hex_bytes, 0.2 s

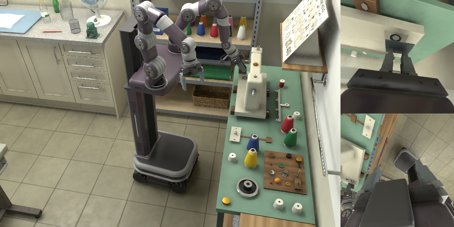R 74 1087 1424, 11 99 -8, -90 7 -43, 94. L 426 1296 1845, 56 82 -10, 18 0 98, 23. Base. Camera 1418, -3 67 74, 100 4 0

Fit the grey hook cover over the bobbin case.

8008008008008008000007DB7A981B8317EE836FF8800800800
